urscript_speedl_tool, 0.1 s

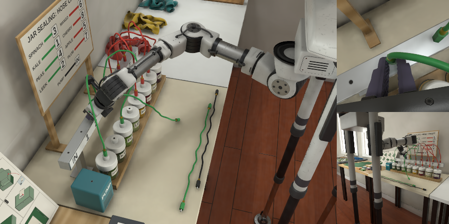R -280 901 939, -49 82 31, 51 -2 86, 13. Base. Camera 1896, 0 69 73, 100 0 0

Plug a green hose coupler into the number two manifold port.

speedl(in_tool([0.000, 0.000, 0.000, 0.00, 0.00, 0.00]), a=5)
rq_move(255)
set_base([0.000, 0.000, 0.00])
